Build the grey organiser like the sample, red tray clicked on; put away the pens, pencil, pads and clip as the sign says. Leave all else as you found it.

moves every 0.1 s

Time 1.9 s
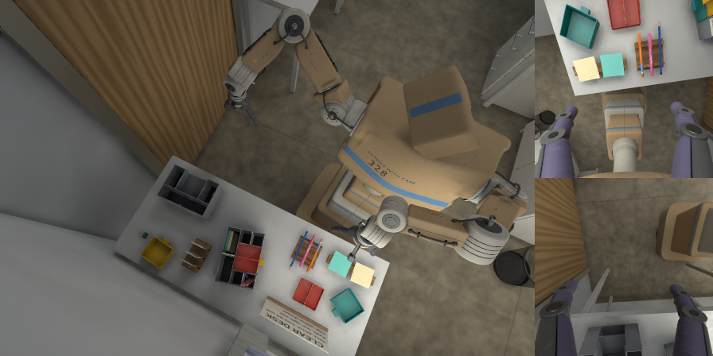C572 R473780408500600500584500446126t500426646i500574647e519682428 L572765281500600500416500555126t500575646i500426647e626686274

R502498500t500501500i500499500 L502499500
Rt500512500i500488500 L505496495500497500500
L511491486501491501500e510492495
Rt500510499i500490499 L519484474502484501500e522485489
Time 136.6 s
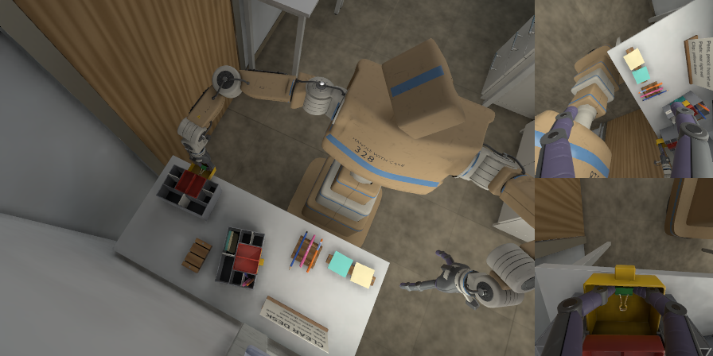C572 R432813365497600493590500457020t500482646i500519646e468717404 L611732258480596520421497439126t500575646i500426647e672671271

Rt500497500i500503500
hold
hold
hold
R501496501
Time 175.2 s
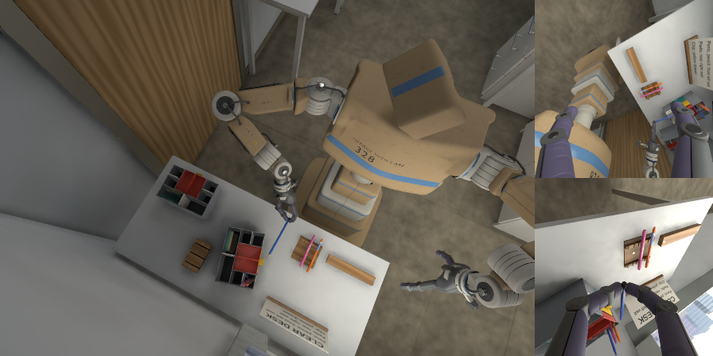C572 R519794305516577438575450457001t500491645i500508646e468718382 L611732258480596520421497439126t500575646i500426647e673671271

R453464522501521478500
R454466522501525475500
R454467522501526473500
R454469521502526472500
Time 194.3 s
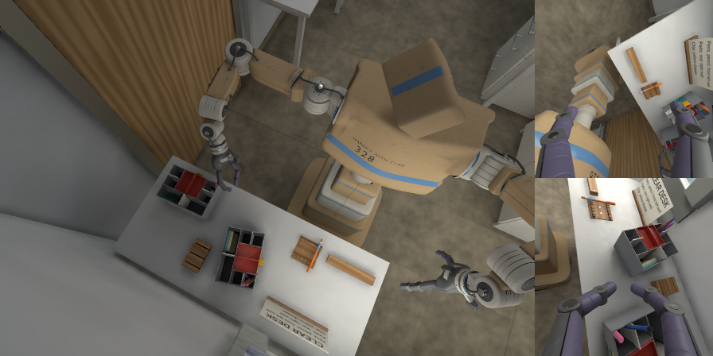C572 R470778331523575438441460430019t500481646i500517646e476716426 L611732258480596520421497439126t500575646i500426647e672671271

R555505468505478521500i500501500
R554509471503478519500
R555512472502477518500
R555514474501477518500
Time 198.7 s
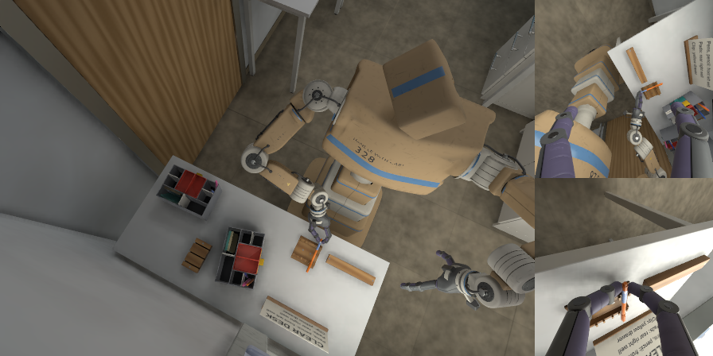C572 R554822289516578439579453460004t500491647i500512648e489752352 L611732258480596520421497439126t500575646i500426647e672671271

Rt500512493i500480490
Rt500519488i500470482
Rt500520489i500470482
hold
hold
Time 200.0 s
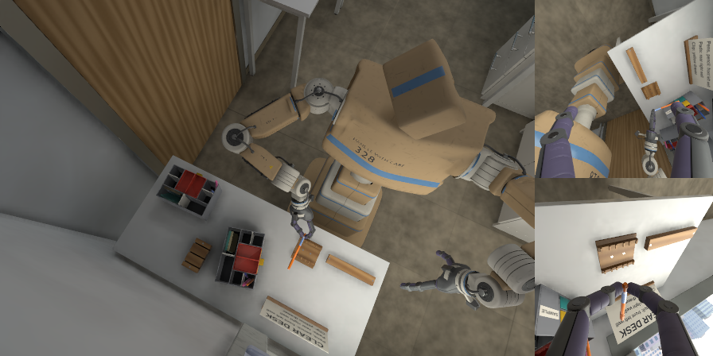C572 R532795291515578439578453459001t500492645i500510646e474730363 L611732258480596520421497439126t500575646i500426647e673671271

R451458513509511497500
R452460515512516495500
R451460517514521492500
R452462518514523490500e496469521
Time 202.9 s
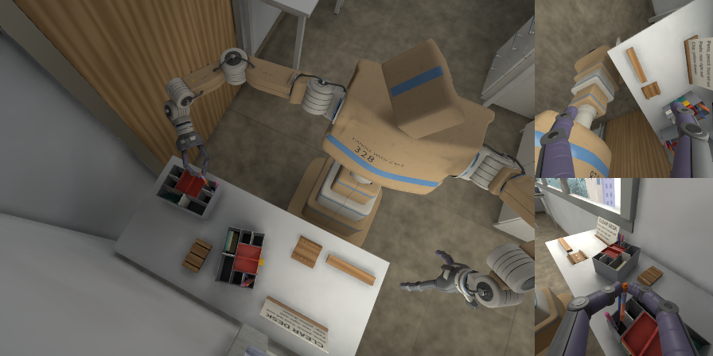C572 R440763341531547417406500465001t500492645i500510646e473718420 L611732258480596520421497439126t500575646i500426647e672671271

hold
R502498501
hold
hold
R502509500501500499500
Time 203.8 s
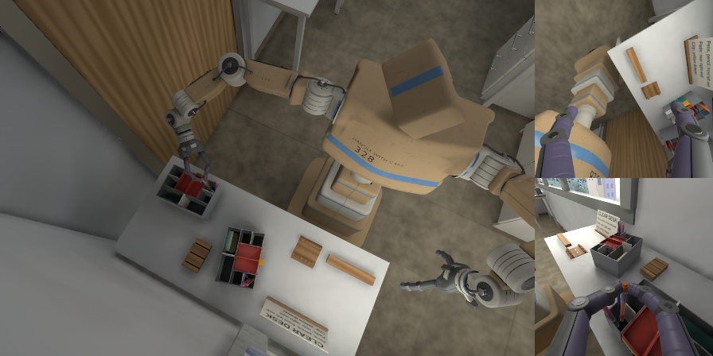C572 R439777340534547419407505464001t500492645i500510646e472719417 L611732258480596520421497439126t500575646i500426647e672671271

R496521500500500497500
R496517500500501497500
R497517499501501496500
R497517499501501496500
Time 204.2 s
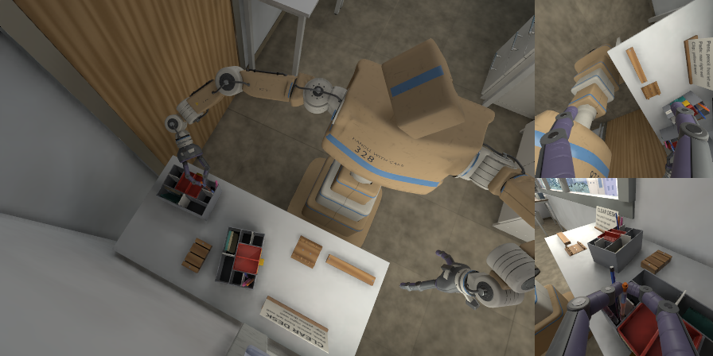C572 R436786339537546419407510464001t500492645i500510646e470724410 L611732258480596520421497439126t500575646i500426647e672671271

R497518499501500496500
R496516499501500496500
R498511500500501497500
hold
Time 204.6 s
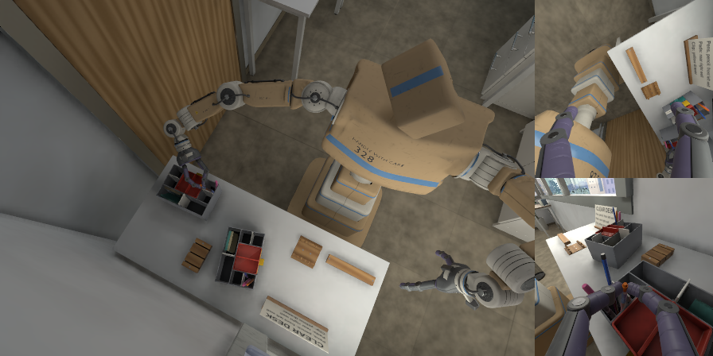C572 R435792339539545419408515464001t500492645i500510646e470734403 L611732258480596520421497439126t500575646i500426647e672671271

hold
hold
Rt500517492i500472484
Rt500508497i500486494
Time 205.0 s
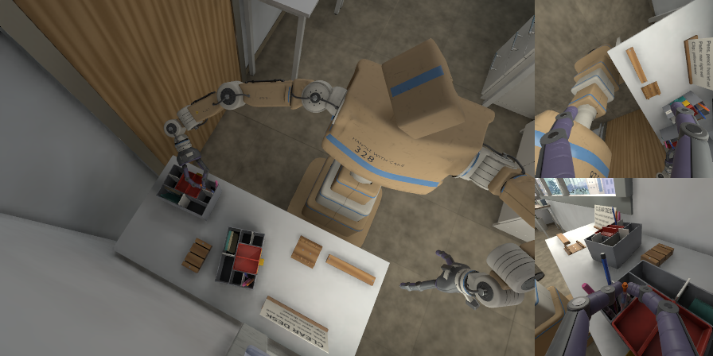C572 R435792339538545419408515465001t500492645i500510646e470735403 L611732258480596520421497439126t500575646i500426647e672671271

Rt500499500i500501500
Rt500498499i500503500
Rt500496499i500504500
Rt500492500i500507500
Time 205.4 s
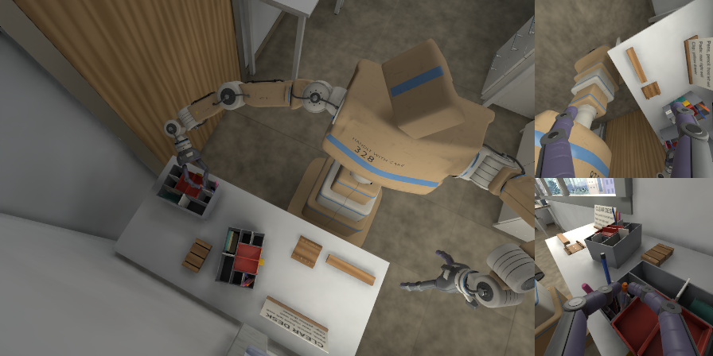C572 R435792339538545419408515465008t500489645i500513646e470734403 L611732258480596520421497439126t500575646i500426647e672671271

hold
Ri500503500
hold
R499494506e499496498
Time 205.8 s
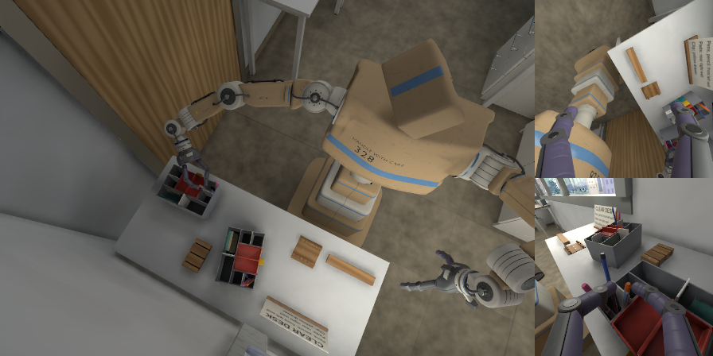C572 R434792339538545419408515465020t500482646i500518647e470734403 L611732258480596520421497439126t500575646i500426647e672671271

R496490515
R496484527
R500481537501500500500
R506478544e502478526
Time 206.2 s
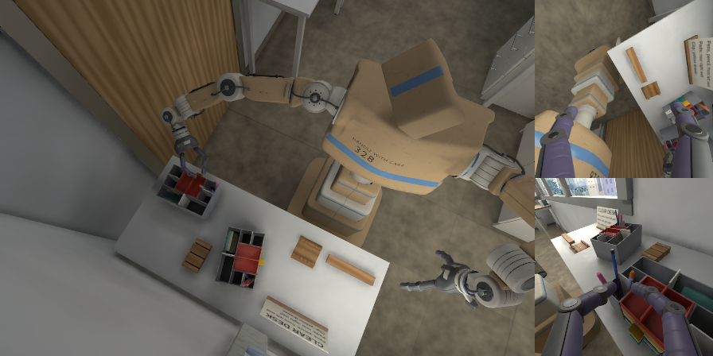C572 R433786351538546420408515465020t500482646i500518647e471730408 L611732258480596520421497439126t500575646i500426647e672671271

R510477549
R512478546
R512482541
R510486531
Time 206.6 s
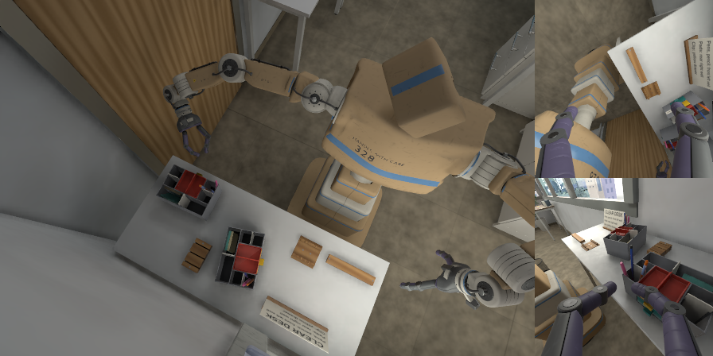C572 R436778370538545419407515465020t500482646i500518647e473720419 L611732258480596520421497439126t500575646i500426647e673671270

R509490523
R507494513
hold
hold
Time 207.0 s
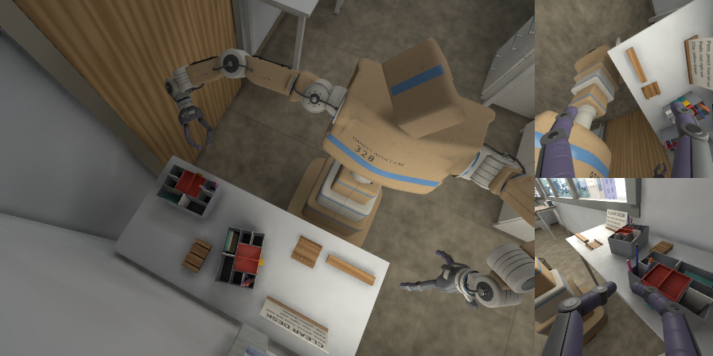C572 R437776374538545419408515465020t500482646i500518647e474717422 L611732258480596520421497439126t500575646i500426647e672671270

hold
hold
hold
hold
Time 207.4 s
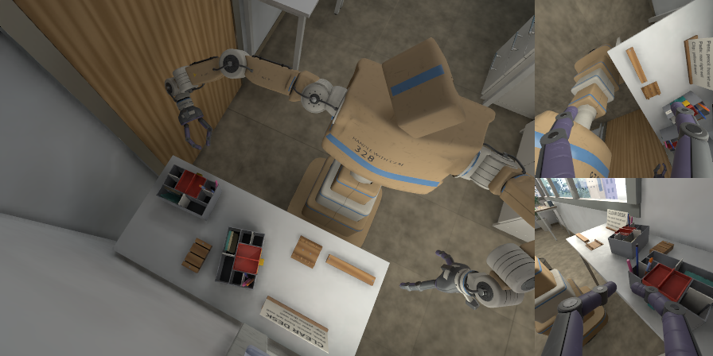C572 R437776374538545420408515465020t500482646i500518647e474717422 L611732258480596520421497439126t500575646i500426647e672671270

hold
hold
hold
hold
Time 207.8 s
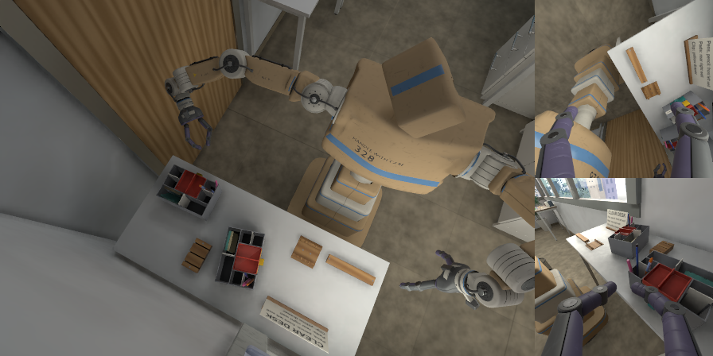C572 R437776374538545420408515465020t500482646i500518647e474717422 L611732258480596520421497439126t500575646i500426647e673671270

done
